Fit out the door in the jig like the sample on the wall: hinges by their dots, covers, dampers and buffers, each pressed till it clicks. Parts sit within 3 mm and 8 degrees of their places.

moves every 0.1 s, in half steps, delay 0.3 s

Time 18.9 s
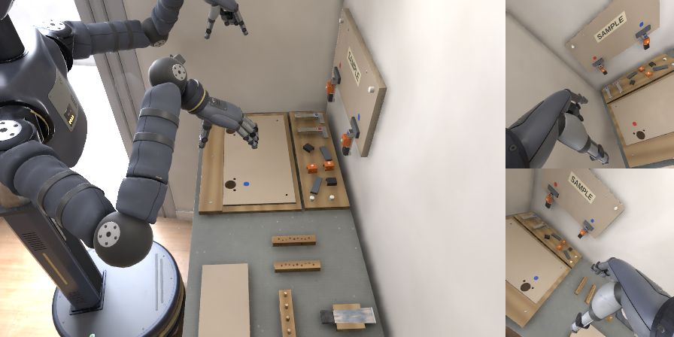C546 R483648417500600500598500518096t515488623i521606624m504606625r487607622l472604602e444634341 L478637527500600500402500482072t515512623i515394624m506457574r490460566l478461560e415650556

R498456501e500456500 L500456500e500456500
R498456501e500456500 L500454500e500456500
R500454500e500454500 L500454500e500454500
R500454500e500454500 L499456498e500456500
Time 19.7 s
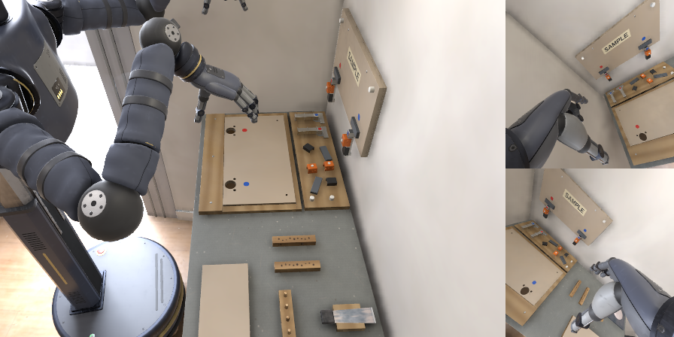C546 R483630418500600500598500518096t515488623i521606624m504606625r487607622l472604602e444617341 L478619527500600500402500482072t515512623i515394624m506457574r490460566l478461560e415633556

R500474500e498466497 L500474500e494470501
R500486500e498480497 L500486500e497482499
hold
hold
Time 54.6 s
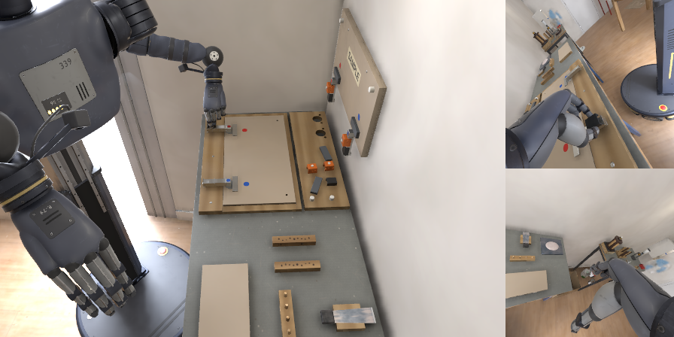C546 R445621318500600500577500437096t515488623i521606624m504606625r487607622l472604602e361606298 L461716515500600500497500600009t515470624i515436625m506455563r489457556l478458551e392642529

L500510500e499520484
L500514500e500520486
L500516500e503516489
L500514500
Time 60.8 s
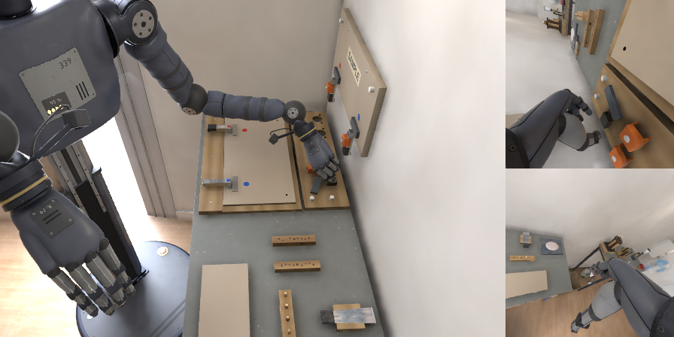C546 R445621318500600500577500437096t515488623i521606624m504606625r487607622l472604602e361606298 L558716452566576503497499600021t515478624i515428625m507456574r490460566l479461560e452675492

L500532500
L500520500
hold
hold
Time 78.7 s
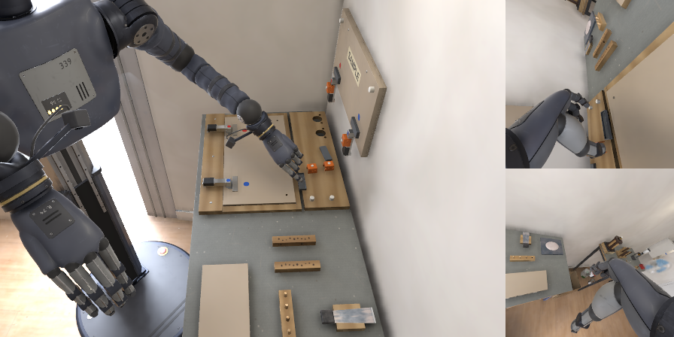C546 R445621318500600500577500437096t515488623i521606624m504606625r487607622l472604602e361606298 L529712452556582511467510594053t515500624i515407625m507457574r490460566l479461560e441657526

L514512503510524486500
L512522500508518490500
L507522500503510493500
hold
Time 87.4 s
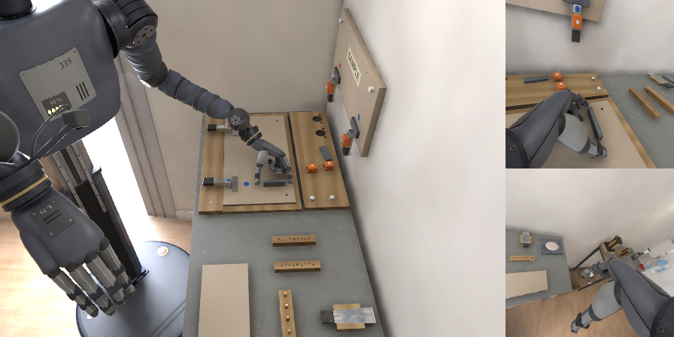C546 R445621318500600500577500437096t515488623i521606624m504606625r487607622l472604602e361606298 L514722451503571430400500497059t515504625i515403625m507456574r490460565l478460558e418666516

L500498493537500503500
L501498494539500502500
L501498494539500502500e513516475
L500498493539500502500e520512483
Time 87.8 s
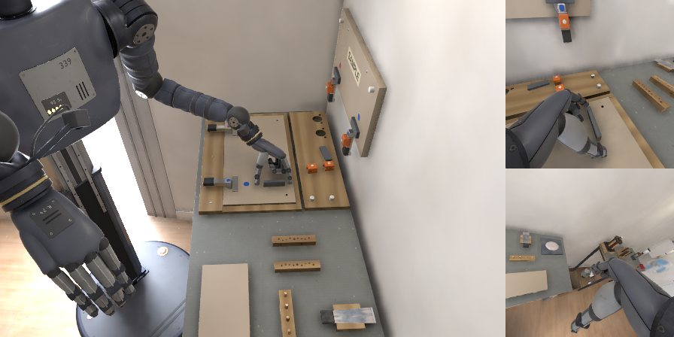C546 R445621318500600500577500437096t515488623i521606624m504606625r487607622l472604602e361606298 L514722450502584446400500497059t515504625i515403625m507456574r490460566l478460559e415672507

L500498493538500500500e524510485
L499500491536500501500e530506488
L500500493537500503500e535508488
L502500492537500503500
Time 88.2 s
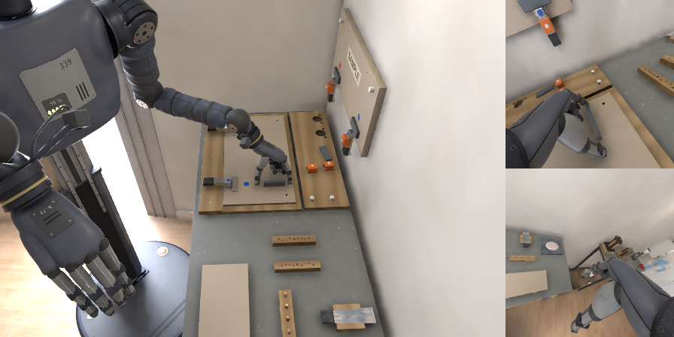C546 R445621318500600500577500437096t515488623i521606624m504606625r487607622l472604602e361606298 L514722450501596471400500496059t515504625i515403625m507456574r490460566l479461560e417675500

L502500492537500503500
L500502493539500502500
L500502493538500500500
L499502491536500501500
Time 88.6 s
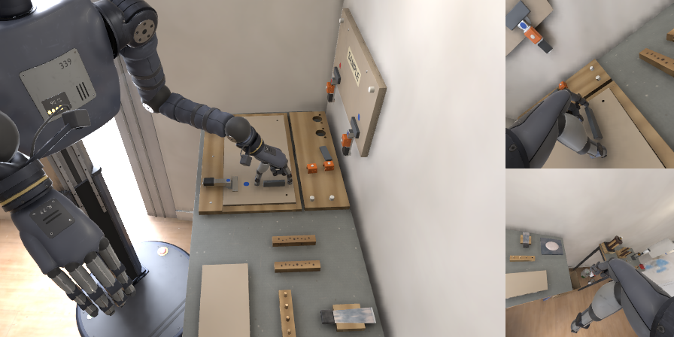C546 R445621318500600500577500437096t515488623i521606624m504606625r487607622l472604602e361606298 L514722449500600498400500496059t515504625i515403625m507456574r490460566l479461560e423677496

L499502491537500503500
L500502493537500503500
L500502493537500503500
L500504493537500503500e537500477
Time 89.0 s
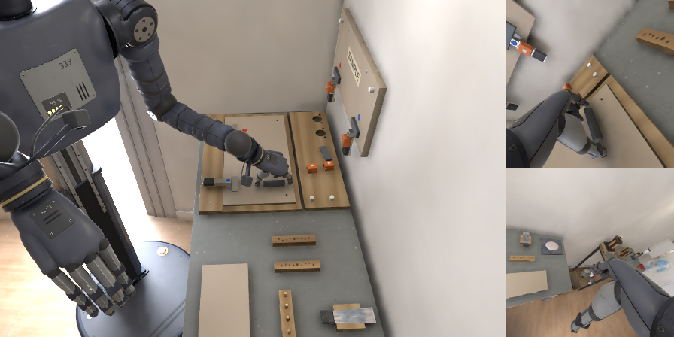C546 R445621318500600500577500437096t515488623i521606624m504606625r487607622l472604602e361606298 L514722448499596529400500495059t515504625i515403625m507456574r490460566l479461560e430680487

L500504493537500503500
L500504496536500501500
L499504494536500501500e535498473
L500502493532500501500
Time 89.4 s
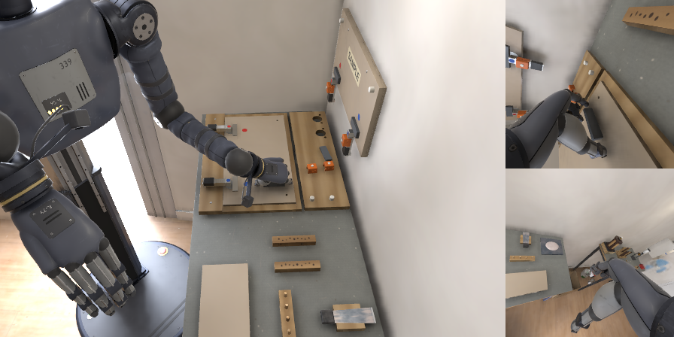C546 R445621318500600500577500437096t515488623i521606624m504606625r487607622l472604602e361606298 L514722448497584554400500495059t515504625i515403625m507456574r490460566l479461560e438681481

L502502496527500502500
L500502496517500501500
hold
L498500501
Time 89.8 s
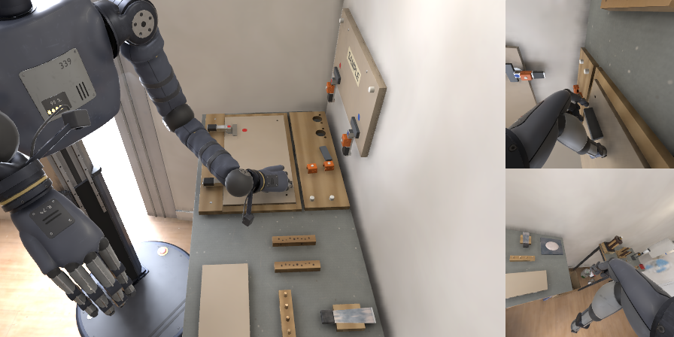C546 R445621318500600500577500437096t515488623i521606624m504606625r487607622l472604602e361606298 L514722447496568573400500495059t515504625i515403625m507456574r490460566l479461560e444680475

hold
Li500501500
Lt500496500i500505500
hold
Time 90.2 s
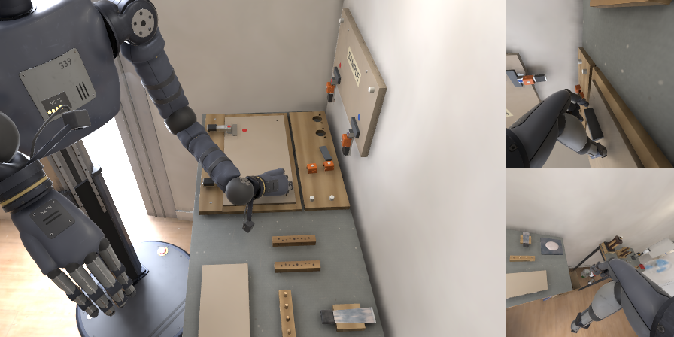C546 R445621318500600500577500437096t515488623i521606624m504606625r487607622l472604602e361606298 L514722447496564577400500495059t515504625i515403625m507456574r490460566l479461560e444680474

Li500505500
L500500500t500497500i500505500
Lt500496500i500505500
Li500505500
Lt500497500i500505500
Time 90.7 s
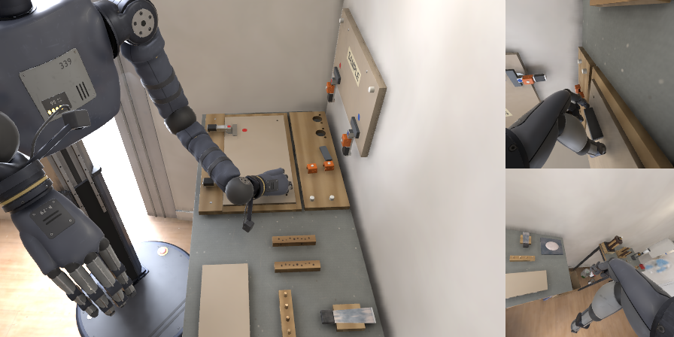C546 R445621318500600500577500437096t515488623i521606624m504606625r487607622l472604602e361606298 L514723447496564576400500495051t515499625i515410625m507456574r490460566l479461560e444680474

Lt500497500i500505500
Lt500497500i500505500
Li501503500
Lt500491500i501508500m500500498r500500498l500500498
Lt500485500i501514499m500500497r500500497
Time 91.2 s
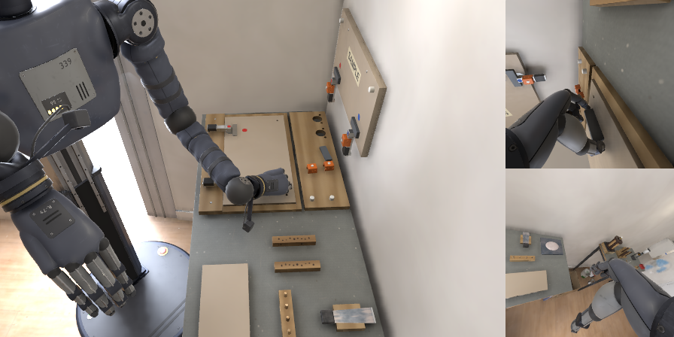C546 R445621318500600500577500437096t515488623i521606624m504606625r487607622l472604602e361606298 L514723447496564576400500495045t515496625i515416625m507456574r490460566l479461560e444680474

L500490500m500500497l501500497
L500472500t501485500i501515499m500500497r500500497
L497464502496504505500m500500497r500500497l501500497e504498518
L490466504489512512500m500500497r500500497
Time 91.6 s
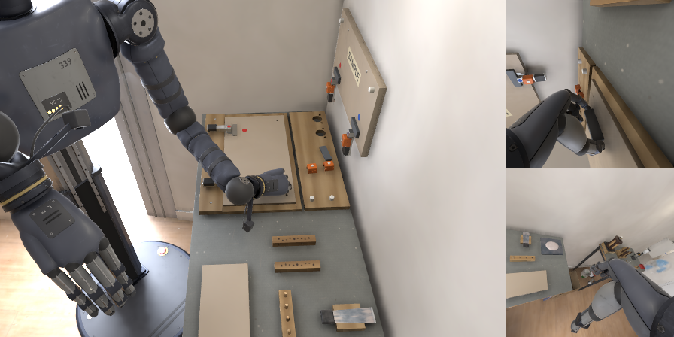C546 R445621318500600500577500437096t515488623i521606624m504606625r487607622l472604602e361606298 L514722447496564576400500495043t515495625i515417625m507456571r490460564l479461558e444680474

L484478505483518518500m500500497r500500497l500500498
L483490506479520520500m500500497r500500497l500500498
L482498504478520521500
L483498503477522519500m500500497r499499498l500499498
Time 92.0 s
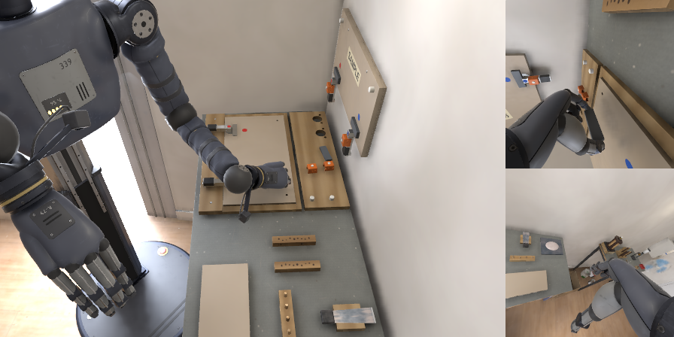C546 R445621318500600500577500437096t515488623i521606624m504606625r487607622l472604602e361606298 L513716447497568573400495501043t515495625i515417626m507456568r491460561l480461555e444680478

L484500505477522519500
L484500505478520521500
L484500505478520521500m500499498r500499499l500499499
L483500506476522522500
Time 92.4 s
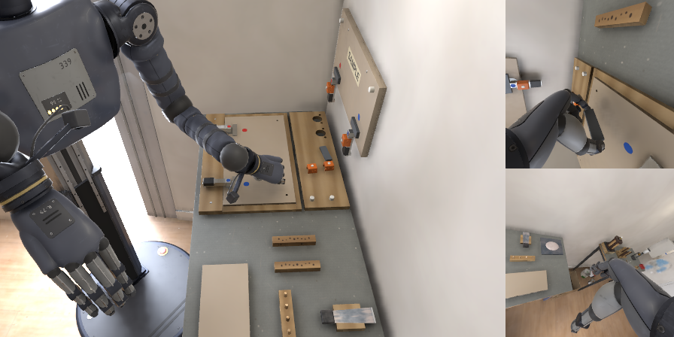C546 R445621318500600500577500437096t515488623i521606624m504606625r487607622l472604602e361606298 L508716448496580560404480521043t515495625i515417626m507456564r490460558l479460552e439679489

L483500506476522522500
L484500505477520519500t501484499r500498499l500499499
L484500505477520519500
L484500505478522521500
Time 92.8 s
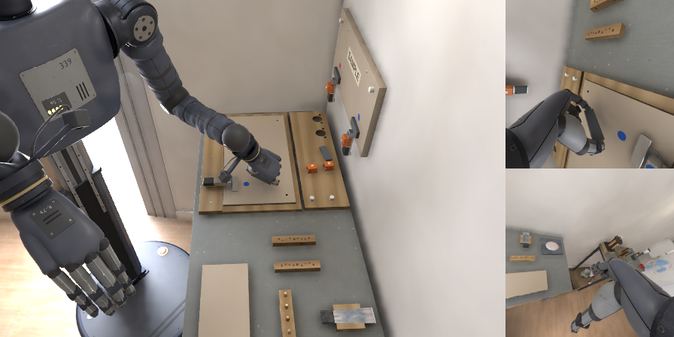C546 R445621318500600500577500437096t515488623i521606624m504606625r487607622l472604602e361606298 L505716449492587548412471538044t515495625i515417626m507455562r490459557l478459551e437677495

L484500505478522521500
L484502505478522521500
L484502505478520521500
L486500504478520521500
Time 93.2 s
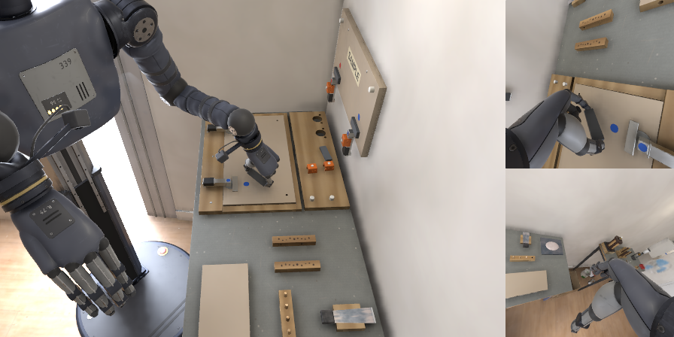C546 R445621318500600500577500437096t515488623i521606624m504606625r487607622l472604602e361606298 L501716449485592535424467556043t516494624i515417626m507455562r490457556l478458551e436674502

L484502505476522522500
L484502505476522522500
L484502505478520521500
L486502504477520519500
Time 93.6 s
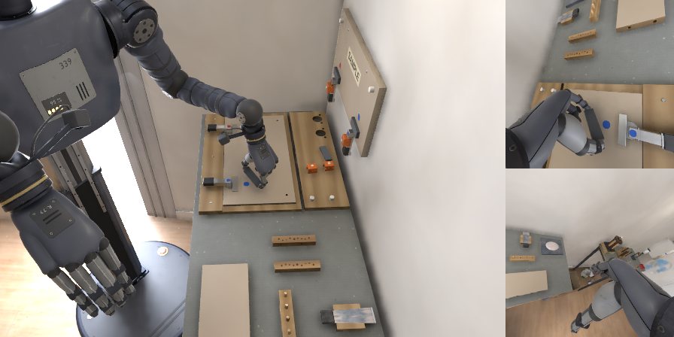C546 R445621318500600500577500437096t515488623i521606624m504606625r487607622l472604602e361606298 L498716450476594523439467572043t516494624i515417626m507455562r490457556l478458551e437671508

L485502502477522519500
L483502503478522521500
L484502505478522521500
L486502504478520521500
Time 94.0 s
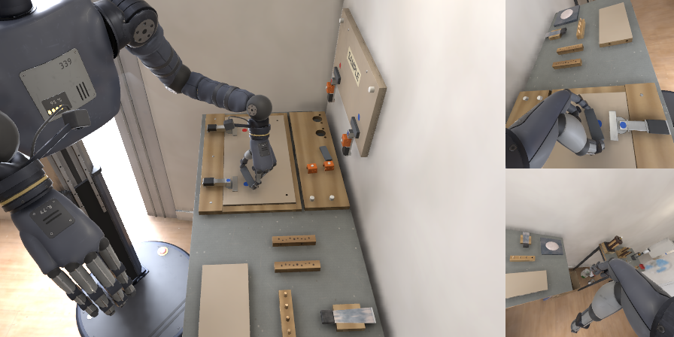C546 R445621318500600500577500437096t515488623i521606624m504606625r487607622l472604602e361606298 L494717450464593512457473586043t516494624i515417626m507455562r490457556l478458551e438669512

L486504504478520521500
L485504502478522521500
L487504501478522521500
L488504503478520521500
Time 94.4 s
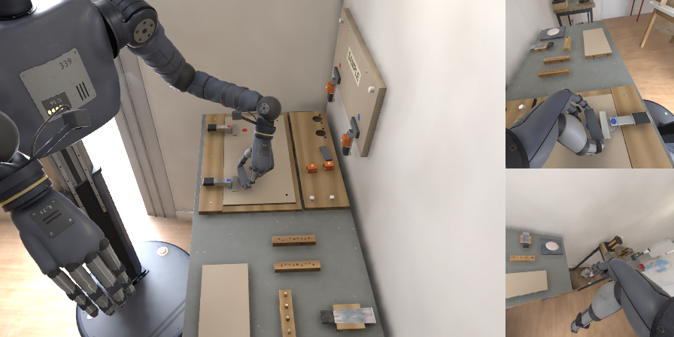C546 R445621318500600500577500437096t515488623i521606624m504606625r487607622l472604602e361606298 L490717451450586503477484596043t516494624i515417626m507455562r490457556l478458551e443668512

L488512503482516516500
L491522501488512510500
L494522501493506507500
hold
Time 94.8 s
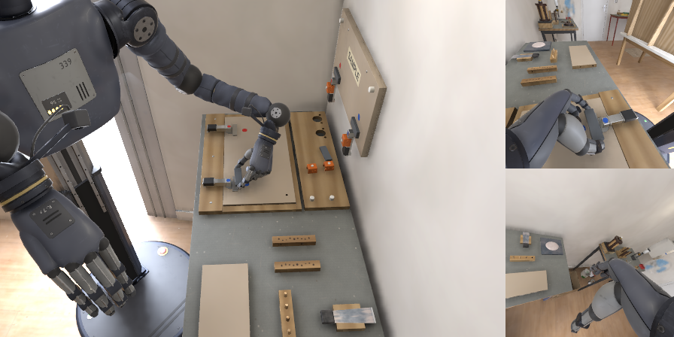C546 R445621318500600500577500437096t515488623i521606624m504606625r487607622l472604602e361606298 L487718451439579498492496600043t516494624i515417626m507455562r490457556l478458551e447668510

L500502500
hold
hold
L496502498
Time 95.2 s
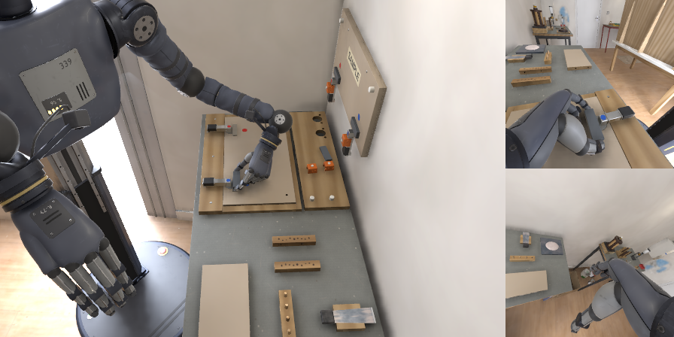C546 R445621318500600500577500437096t515488623i521606624m504606625r487607622l472604602e361606298 L486721451436576497496500600043t516494624i515417626m507455562r490457556l478458551e449669507

L491504494
L490506492500498500500
L495508496
L497510499
L500510500
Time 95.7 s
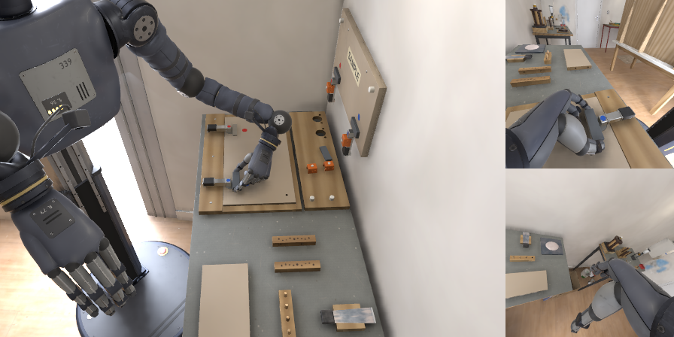C546 R445621318500600500577500437096t515488623i521606624m504606625r487607622l472604602e361606298 L485722450436577497496500600043t516494624i515417626m507455562r490457556l478458551e448670507

hold
L500506500
hold
hold
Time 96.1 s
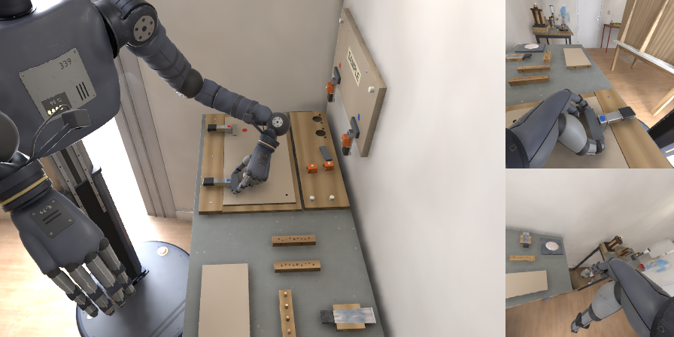C546 R445621318500600500577500437096t515488623i521606624m504606625r487607622l472604602e361606298 L484723450436577496495500600043t516494624i516417626m507455562r490457556l478458551e447670506

L498496501
L498490501
L500490500
hold
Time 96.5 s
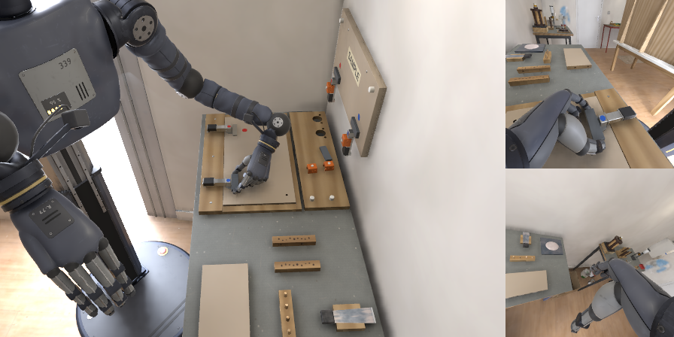C546 R445621318500600500577500437096t515488623i521606624m504606625r487607622l472604602e361606298 L484723450436577497495500600043t516494624i516417626m507455562r490457556l478458551e447670507

hold
hold
hold
hold
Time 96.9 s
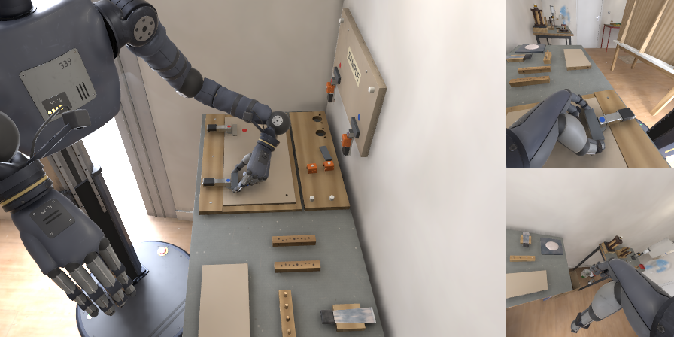C546 R445621318500600500577500437096t515488623i521606624m504606625r487607622l472604602e361606298 L484722450436577497495500600043t516494624i515417626m507455562r490457556l478458551e447670507

L500500500500502500500
L499502498
L499506498
L500508500
L500510500
L500510500
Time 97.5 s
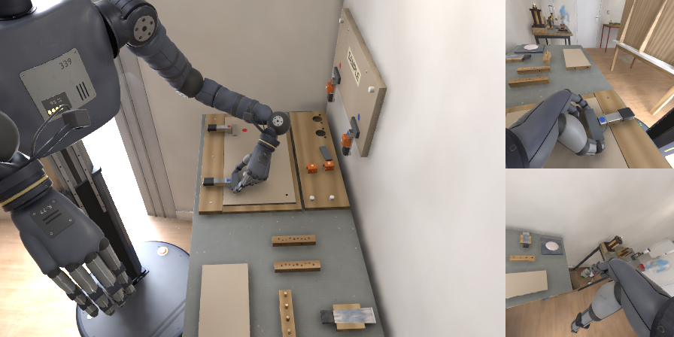C546 R445621318500600500577500437096t515488623i521606624m504606625r487607622l472604602e361606298 L484722450436577497496500600043t516494624i515417626m507455562r490457556l478458551e448670507

hold
hold
hold
L497498499
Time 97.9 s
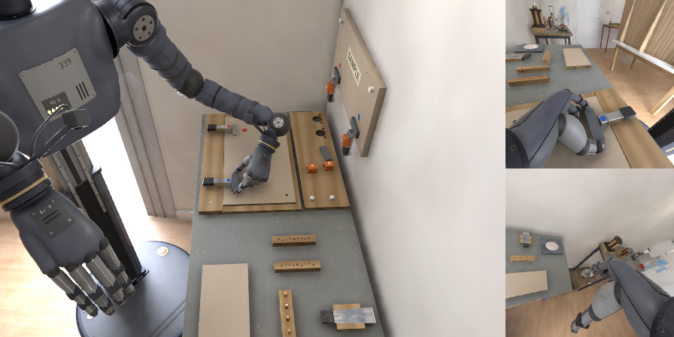C546 R445621318500600500577500437096t515488623i521606624m504606625r487607622l472604602e361606298 L485723450436577497496501600043t517495624i516417626m507455562r490457556l478458551e448670506

L497490499
L498490501
hold
hold
hold
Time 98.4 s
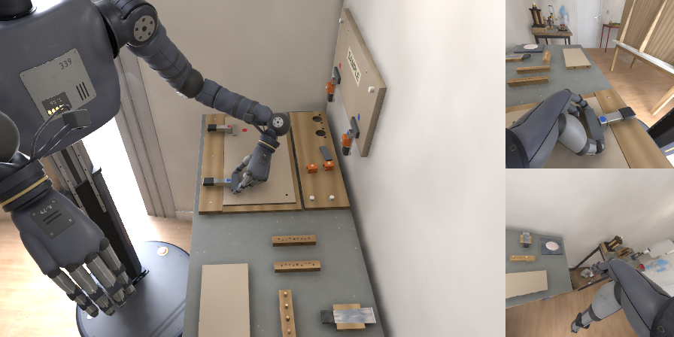C546 R445621318500600500577500437096t515488623i521606624m504606625r487607622l472604602e361606298 L485723450436577497496500600043t516495624i515417626m507455562r490457556l478458551e448670507

L502502499
L502506499
L500508500
L498508501
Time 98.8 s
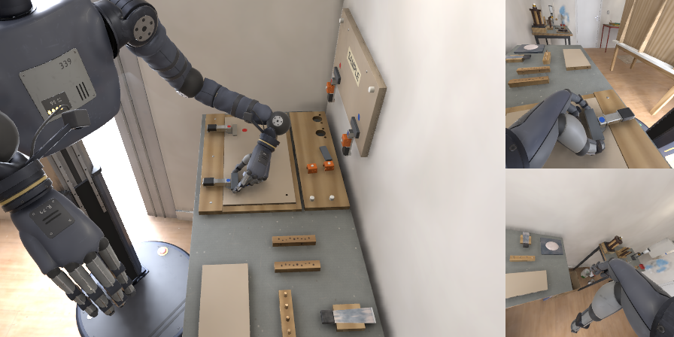C546 R445621318500600500577500437096t515488623i521606624m504606625r487607622l472604602e361606298 L484722450436576497496500600043t516495624i515417626m507455562r490457556l478458551e448670507

hold
hold
Lt500492500i500508499
Lt500501500i500501500
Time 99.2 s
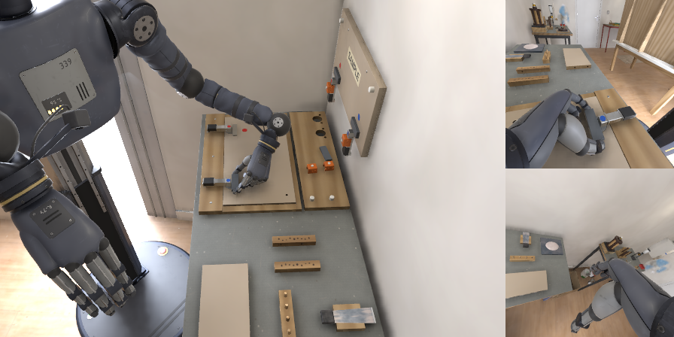C546 R445621318500600500577500437096t515488623i521606624m504606625r487607622l472604602e361606298 L485723450436577497496500600043t516494624i516417626m507455562r490457556l478458551e448670506

Lt500502500i500498500
Lt500502500i500497500
Lt500503500i500496500
Lt500506500i500491500m500501503r500501502l500501501
Lt499506500i499490500m500501507r500503503l501503503
Li499490499m500502507r500502506l500501504
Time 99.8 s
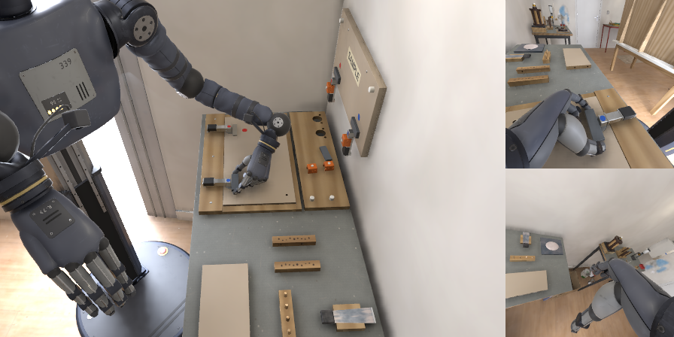C546 R445621318500600500577500437096t515488623i521606624m504606625r487607622l472604602e361606298 L485723450436577497496500600047t516497624i516415626m507455562r490457556l478458551e448670506

Lt499500500i499493499m500501507r500501504l500501503
Lt499497500i500501500m500500506r500500507l501501506
Lt499490501i500510501m500499502r500500503l501501504
Lt499485501i500516501m500500498r500499499l501499500
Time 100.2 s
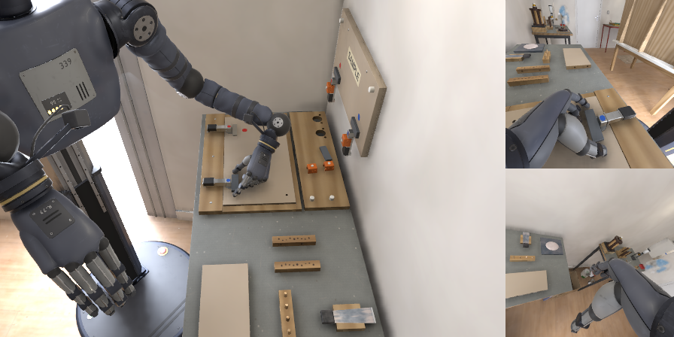C546 R445621318500600500577500437096t515488623i521606624m504606625r487607622l472604602e361606298 L484723450436576497496500600057t516503624i515405625m507457569r490460560l478460554e448670506

L500500500t499484501i500516501r500500497l501500497
L500500500t499490500i500509500m500500497r500500497l501500497
L500488500t499496500i500503500m500500497r500500497l500500498
L501470497501500497500t499502499i500496499m500500497l500499498
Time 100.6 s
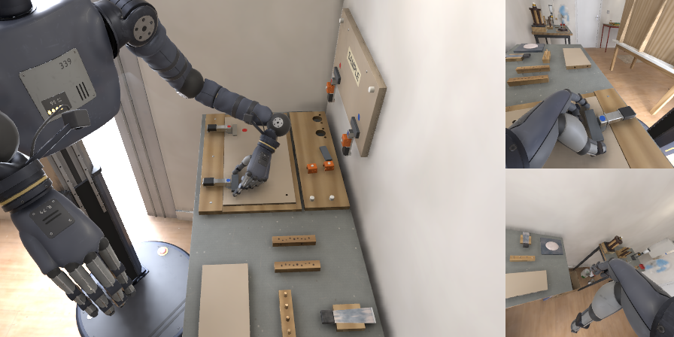C546 R445621318500600500577500437096t515488623i521606624m504606625r487607622l472604602e361606298 L484723450436576497496500600047t517496625i516411626m507457572r490459564l479461558e448670506

L499466494501500490500m500499499r499499500l500499500
L496476490501500478500m500499502r500500502l500500502
L494488487501500468500t500503500i500496500m500500504r500500503l500501503
L493494485501500464500t500504500i500495500m500500506r500501505l500501505
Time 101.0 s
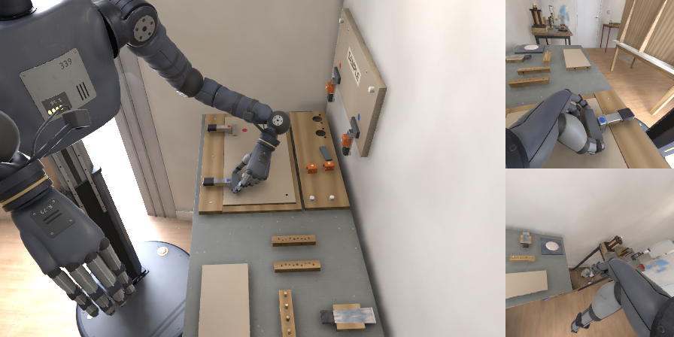C546 R445621318500600500577500437096t515488623i521606624m504606625r487607622l472604602e361606298 L485719450437578497496500600045t515495625i515413626m507457568r490459560l479460554e447669508

L495498484501500464500
L495498484503500463500l500500502
L494498483503500463500
L492498484501500464500
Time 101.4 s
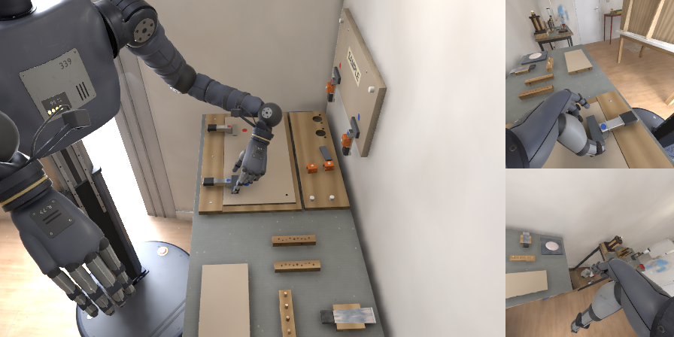C546 R445621318500600500577500437096t515488623i521606624m504606625r487607622l472604602e361606298 L484717447456590498496500600052t515499624i515408625m507457573r490460564l479461558e439669512

L492500484501500464500
L493500485503500463500
L495500484501500464500e448502497
L495500484501500464500
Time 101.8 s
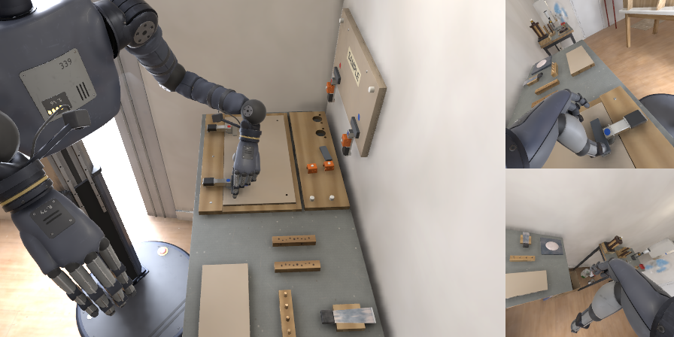C546 R445621318500600500577500437096t515488623i521606624m504606625r487607622l472604602e361606298 L484717444479598499496500600053t515499624i515407625m507456574r490460566l478461559e432668514

L493504485501500468500
L494512490502500477500
L497516495500500486500
hold
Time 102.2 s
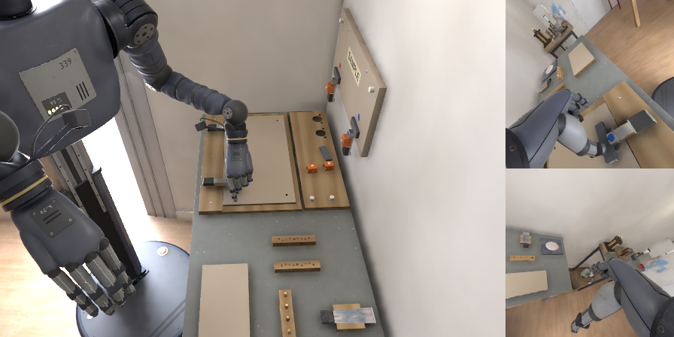C546 R445621318500600500577500437096t515488623i521606624m504606625r487607622l472604602e361606298 L484717440509600501495500600053t515500624i515407625m507456574r490460566l478461559e420668513

hold
hold
hold
L500496514
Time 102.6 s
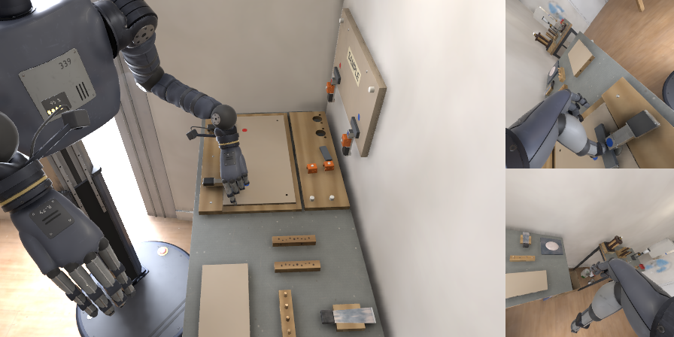C546 R445621318500600500577500437096t515488623i521606624m504606625r487607622l472604602e361606298 L484720439518598501495500600053t515500624i515407625m507456574r490460566l478461559e417668513

L499492529
L497494544
L499500550
L498510539
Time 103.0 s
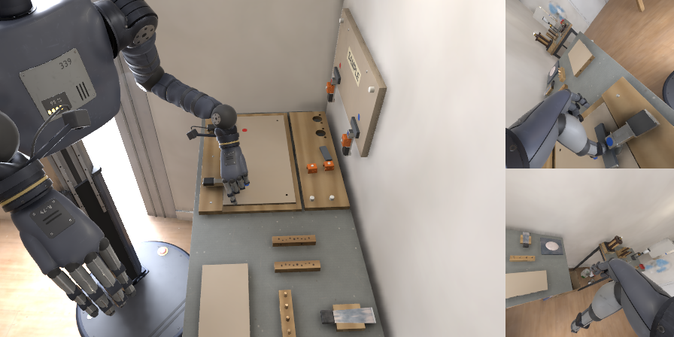C546 R445621318500600500577500437096t515488623i521606624m504606625r487607622l472604602e361606298 L484719441518598501495500600053t515500624i515407625m507456574r490460566l478461559e416667515

L498518520
L500520507e495502496
L500518504e496504493
L500510507
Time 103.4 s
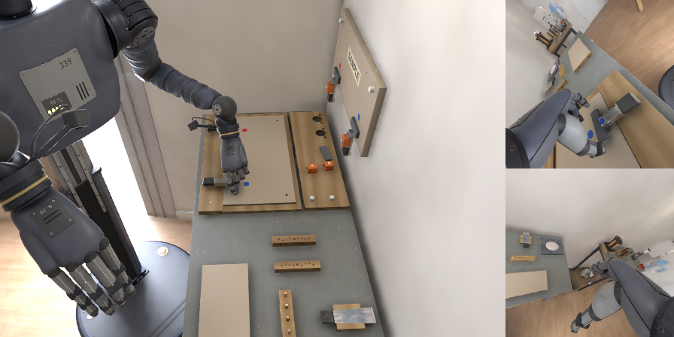C546 R445621319500600500577500437096t515488623i521606624m504606625r487607622l472604602e361606298 L483720450517598501495500600053t515500624i515407625m507456574r490460566l478461559e414663520

L499502510
L499500510
L500500507
hold
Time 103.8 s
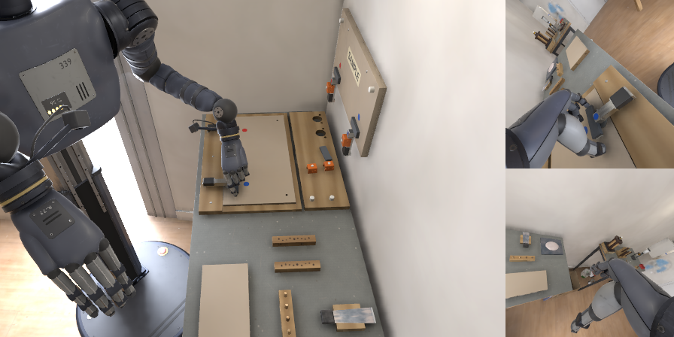C546 R445621318500600500577500437096t515488623i521606624m504606625r487607622l472604602e361606298 L483723451517598501495500600053t515500624i515407625m507456574r490460566l478461559e413663519

hold
L501500497
L500498493
hold
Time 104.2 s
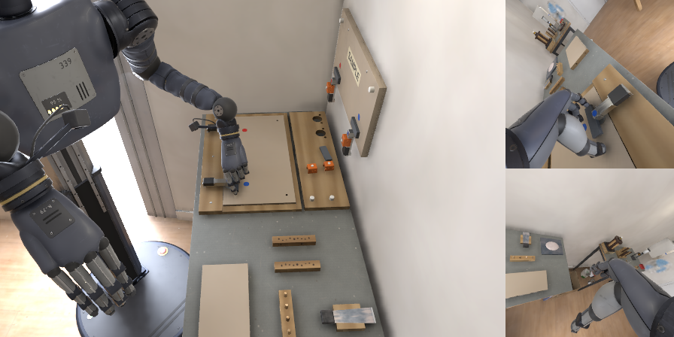C546 R445621318500600500577500437096t515488623i521606624m504606625r487607622l472604602e361606298 L483723452518598501495500600053t515500624i515406625m507456574r490460566l478461559e413662520

hold
hold
L500490500
L500482496
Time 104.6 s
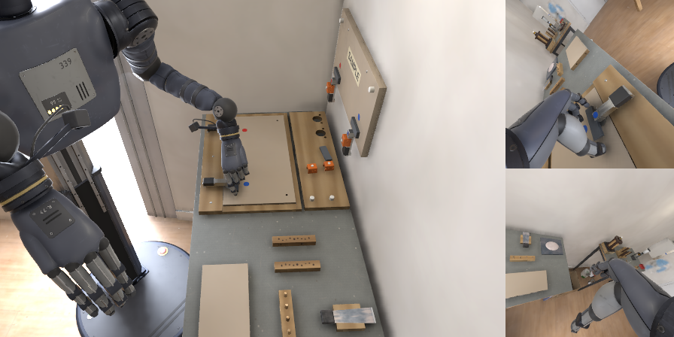C546 R445621318500600500577500437096t515488623i521606624m504606625r487607622l472604602e361606298 L483723451517598501495500600053t515500624i515406625m507456574r490460566l478461559e413663520

L501480478
L502486458
L504496446
L503504444
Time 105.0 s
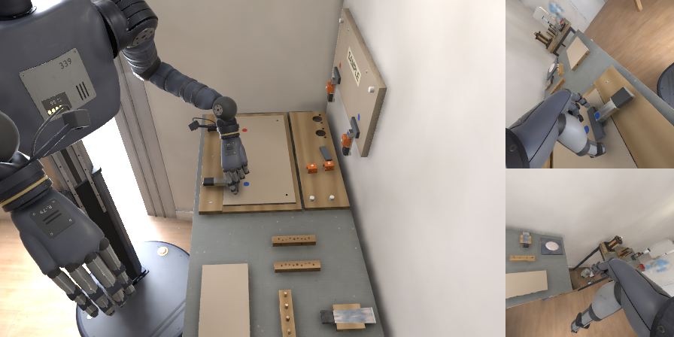C546 R445621318500600500577500437096t515488623i521606624m504606625r487607622l472604602e361606298 L483720450517598501495500600053t515500624i515406625m507456574r490460566l478461559e414663519

L501510464
L500514488
L500520500
L502526503e496506490
